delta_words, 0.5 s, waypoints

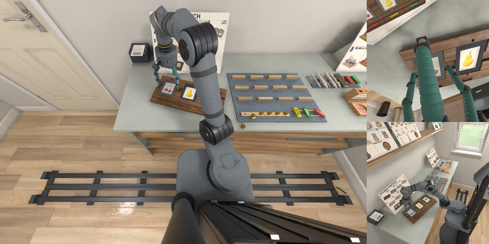R -77 529 546, 1 100 0, 98 -1 21, 113. Base. Camera 564, 0 89 47, 100 0 0

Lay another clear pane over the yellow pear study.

R right 50 up 29 near 4 tipaway 0 close 1 B500500500
